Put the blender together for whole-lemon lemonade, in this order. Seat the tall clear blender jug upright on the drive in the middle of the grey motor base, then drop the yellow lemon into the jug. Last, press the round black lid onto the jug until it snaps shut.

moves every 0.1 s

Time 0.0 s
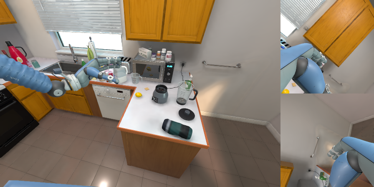C538 R667569343459511591585541533154t526483696i537667699m507668700r478668694e604477307 L463571399599513509506524403154t526517696i537333699m507332700r478331694e357494308

R499498499 L499498498
R495501505499499498500
R490505515497498496500
R482511530495495492500 L499499499
R476516543493494489500e456516527
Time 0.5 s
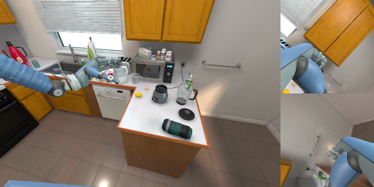C537 R663572350457517588586537535154t526483696i537667698m507668700r478668694e599478310 L463571399599513509506524403154t526517696i537333699m507332700r478331694e357494308

R471520552492492487500e447521530
R469522555491493486500e441523529 L498499499
R469522555491493486500e440523525
R469520554491493486500e439524522
R469521553490493486500e440526519
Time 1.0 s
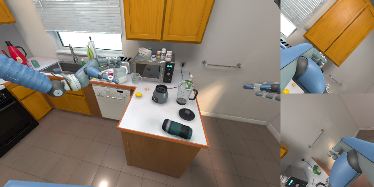C538 R650583374452538579588524542154t526483696i537667698m507668700r478668694e577487320 L463572399599513509506524403154t526517696i537333699m507332700r478331694e357494307

R470521554490493486500e441527516
R469522555491493486500e452517508
R469522555491493486500e467501498
R469521555491493486500e482488491
R470520555491493485500e492483489
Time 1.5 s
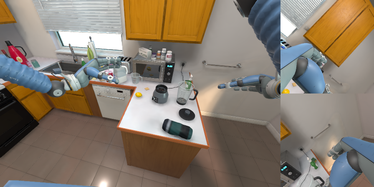C538 R637595398452559566585513551154t526483696i537667698m507668700r478669694e561490322 L463572399599513509506524403154t526517696i537333699m507332700r478331694e358494307

R470520555491493485500e498485491
R470520555491493485500e497494496 L501498498
R469521555491493485500e496502501
R469521555491493485500e492512506
R468521555492493485500e496515509
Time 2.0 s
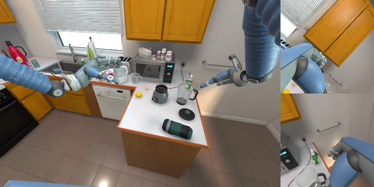C538 R625606420458575552581504559154t526483696i537667698m507668700r478669694e560486320 L463572399599513509506524403154t526517696i537333699m507332700r478331694e358494307

R469521555492493485500
R469521555492493485500
R469521555492493485500
R473518548494494487500
R481512536497495490500
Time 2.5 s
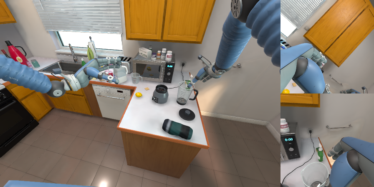C538 R610618445472590534572497569154t526483696i537667698m507668700r478669694e562493323 L463572398599513509506524403154t526517696i537333699m507332700r478331694e358494306

R488509524498497493500
R491508518498497495500
R491507520499497495500e564510502
R491503522500497495500e573516502
R489504523499496495500e563526505
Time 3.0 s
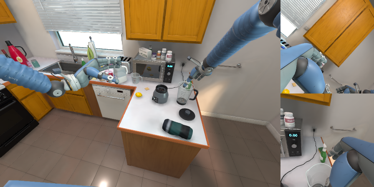C538 R605623454478593529569494572154t526483696i537667698m507668700r478669694e580495324 L463571398599513509506524403154t526517696i537333699m507332700r478331694e358494306

R490505520498497496500e547531507
R494503512499497497500e529527507
R498501504e515519505
Re508513504 L500498498
hold
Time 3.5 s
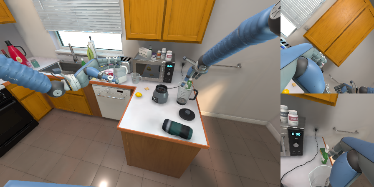C538 R603624460482595526566492574154t526483696i537667698m507668700r478669694e590500325 L463572398599513509506524403154t526517696i537333699m507332700r478331694e357494306

R500498496501500501500
R500503497
R500513498
R500524498
R500533498
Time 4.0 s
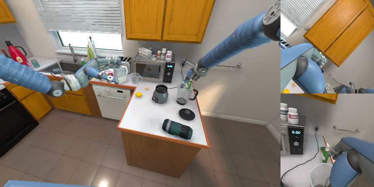C538 R603628460481595526566493574154t526483696i537667698m507668700r478669694e589503327 L462572398599513509506524403154t526517696i537333699m507332700r478331694e357494306

R500534498
R500532497
R500528496
R500521496
R499515496
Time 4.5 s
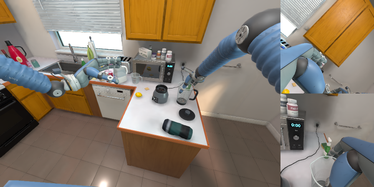C538 R603643460481595526566493575154t526483696i537667698m507668700r478669694e581513331 L463572398599513509506524403154t526517696i537333699m507332700r478331694e357494306

L501498498
R500503496
hold
hold
hold
Rt501503500i501505498m500488501r500493501
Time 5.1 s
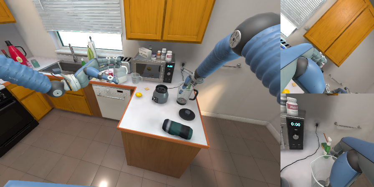C538 R603644461482595526567492574154t526483696i537667698m507668700r478669694e578515332 L463572398599513509506524403154t526517696i537333699m507332700r478331694e357494306

R499500494t503508502i501494502m499487501r499487503
Rt504529506i501487504m499487501r498487503
Rt504530505i501487504m499487501r498487502
Rt503528503i501487503m500487500r499487502
Rt504529502i500487503m500487500r500487501
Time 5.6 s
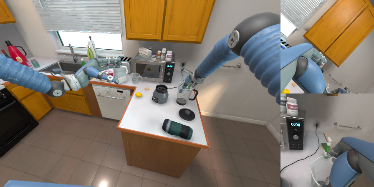C538 R603644461482595527567492574127t531503701i539660701m506653701r476649697e577515332 L463572398599513509506524403154t526517696i537333699m507332700r478331694e358494306

Rt503531501r501487501
Rt502531500r501487500
Rt500532500r501487500
Rt498531500r502487500
Rt497531500
hold
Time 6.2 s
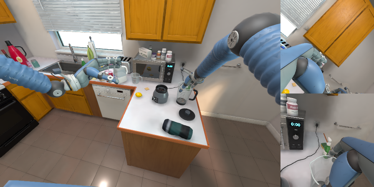C538 R603644461482595527567492574123t535507701i539660701m506652701r477638698e577515332 L463572398599513509506524403154t526517696i537333699m507332700r478331694e358494306

hold
R499489494
R498475495
R498454496e544477487
R497439496e550470482
R498430494e552469480
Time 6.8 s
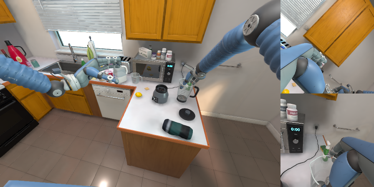C538 R603632460482595527567492574123t535507701i538660701m506652701r477638698e583505328 L463571398599513509506524403154t526517696i537333699m507332700r478331694e357493305

R497430495e546474481
R493432497e538480484
R485437500e528486487
R469447504500499500500e511493494
R455457507
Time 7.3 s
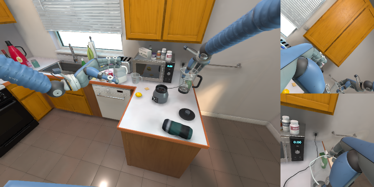C538 R599605461482595527567491574123t535507701i539660701m506652701r477638698e593490319 L463571398599513509506524403154t526517696i537333699m507332700r478331694e357494306

R443471509
R438481510
R436490511
R437495511e466524518
R438499510e466527518
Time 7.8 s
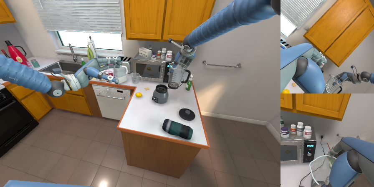C538 R572598466483595527567492574123t535507701i539660701m506652701r477638698e580490322 L463572398599513509506524403154t526517696i537333699m507332700r478331694e358494306

R441501509e467530518
R449504507501499500500e470531517
R461506505e476530515
R475506502e485527513
R486503501
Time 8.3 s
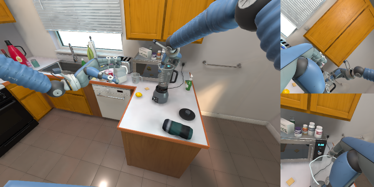C538 R551601470483595526567491574123t535507701i538660701m506652701r477638698e567497326 L463571398599513509506524403154t526517696i537333699m507332700r478331694e358493306

R495500499
hold
R501496497
hold
hold
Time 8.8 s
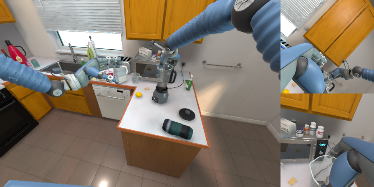C538 R549602471482595527566491574123t535507701i539660701m506652701r477638698e566498326 L463571398599513509506524403154t526517696i537333699m507332700r478331694e358493306

R501497498
R502499498
R503501498500500499500
R503502497
R502503497
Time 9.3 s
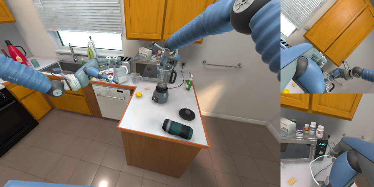C538 R550603471483595527566491574123t535507701i539660701m506652701r477638698e566499326 L463571398599513509506524403154t526517696i537333699m507332700r478331694e358493306

R501503497
R501504497
R501504497
R501503497
R501503497
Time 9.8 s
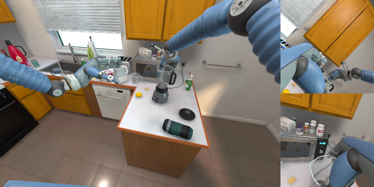C538 R550606471483595527566491574123t535507701i539660701m506652701r477638698e565500327 L463571398599513509506524403154t526517696i537333699m507332700r478331694e358493306

R501503498
R501503497
R501503498
R501503497
R501503497
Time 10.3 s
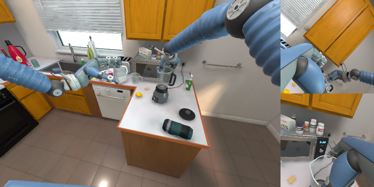C538 R550609471483595527566491574123t535507701i539660701m506652701r477638698e565502327 L463571398599513509506524403154t526517696i537333699m507332700r478331694e358493306

R501503497
R501503498
R501504497
R500503497
R500501497
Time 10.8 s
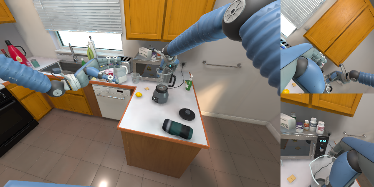C538 R550612471483595527566491574123t535507701i539660701m506652701r477638698e564503328 L463571398599513509506524403154t526517696i537333699m507332700r478331694e358493306

hold
hold
hold
Rt493498501i501507498m500510500r500511500
Ri501510497m500513499r500513499
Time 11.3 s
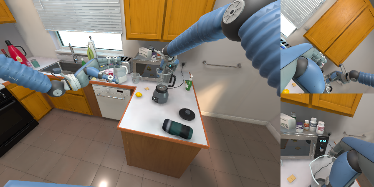C538 R550612471483595527566491574126t535506701i539661700m506654701r476640699e564503328 L463571398599513509506524403154t526517696i537333699m507332700r478331694e358493306

Rt493501501i501512496m500513499r501513499
Rt496494499i500510496m500513498r501513498
R502502499t498487497i500504499m500508500r500511498
Rt499481495i500499500r499508499
Rt500482495i500497501r499504500
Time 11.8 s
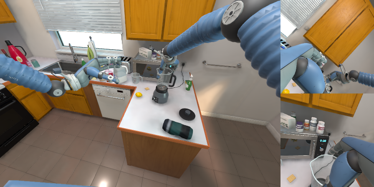C538 R550613471483595526566491574154t528491699i539672697m505672700r477661696e564504329 L463571398599513509506524403154t526517696i537333699m507332700r478331694e358493306

Rt498490497i499495502m501500500r500508499
Rt496496498i498496501m501501499r501511497
R501497497i498501499
Rt498499499i499504498
Rt499498500i500500501r500502499
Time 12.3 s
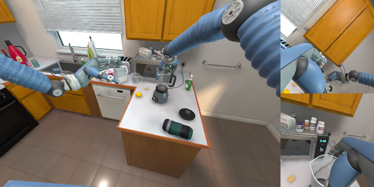C538 R550613471483595527566491574154t524481695i538670697m506673699r477672693e564504329 L463571398599513509506524403154t526517696i537333699m507332700r478331694e358493306

R501499498i500496502r500501499
Rt499499500i500496502m501500500
Ri500502500
R500497497i500506498
R501497495i500508497
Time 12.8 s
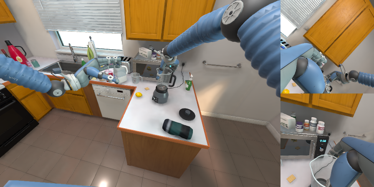C538 R550613471483595527566491574154t523479695i538669698m507673699r477673693e564504328 L463571398599513509506524403154t526517696i537333699m507332700r478331694e358493306

Ri500505498
Ri500501500
Ri500498501
hold
hold
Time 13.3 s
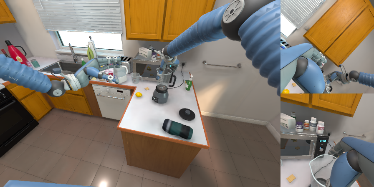C538 R550613470483595527566491574154t523479695i538672697m507673699r477673693e564503328 L463571398599513509506524403154t526517696i537333699m507332700r478331694e358493306

R500485498 L504507506500499503500t500496501i500505501m500505500r500505500
R500471497 L508517515500498506500t500489502i500512501m500512500r500512500
R501451497e513492498 L512529526500497511500i500512501m500512500r500512500
R504446494 L515537534501495514500t500486500i500512500m500512500r500512500
R515465483 L517542538501494516500t500489500i500511500m500512500r500512500
